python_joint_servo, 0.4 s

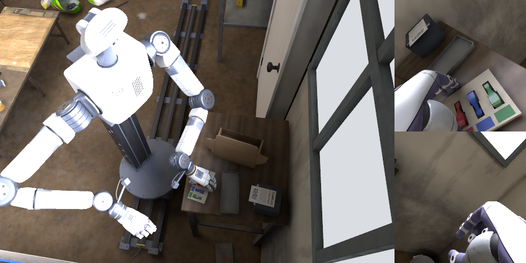R joints 118 86 -145 127 7 -31 83, 498 -331 223, 37 6 -93, 91 16 38, 11, tips 15 28 124, 15 65 125, 6 44 75, -10 41 66, -21 39 59. L joints 38 8 -76 86 2 -89 90, 504 -25 16, 0 0 -100, -95 -32 0, 96, tips 15 11 123, 21 -104 125, 4 -105 125, -13 -105 122, -28 -103 103. Torso joints 841. Base. Camera 812 -361 1435, -32 35 -88, 77 63 -3
right.servo_j([2.061, 1.500, -2.539, 2.225, 0.117, -0.546, 1.446])
right.gripper.move(0.011)
right.move_thumb(0.015, 0.028, 0.124)
right.move_index(0.015, 0.065, 0.125)
right.move_middle(0.006, 0.044, 0.075)
right.move_ring(-0.010, 0.041, 0.066)
right.move_little(-0.021, 0.039, 0.059)
left.servo_j([0.672, 0.146, -1.319, 1.506, 0.039, -1.560, 1.570])
left.gripper.move(0.096)
left.move_thumb(0.015, 0.011, 0.123)
left.move_index(0.021, -0.104, 0.125)
left.move_middle(0.004, -0.105, 0.125)
left.move_ring(-0.013, -0.105, 0.122)
left.move_little(-0.028, -0.103, 0.103)
torso.move(0.841)
base.move(0.000, 0.000, 0.000)

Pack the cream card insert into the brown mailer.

right.gripper.move(0.010)
right.move_index(0.015, 0.064, 0.125)
right.move_ring(-0.010, 0.041, 0.065)
right.move_little(-0.022, 0.039, 0.060)
left.gripper.move(0.084)
left.move_thumb(0.015, 0.004, 0.124)
left.move_index(0.021, -0.094, 0.126)
left.move_middle(0.004, -0.096, 0.125)
left.move_ring(-0.012, -0.096, 0.122)
left.move_little(-0.028, -0.101, 0.104)
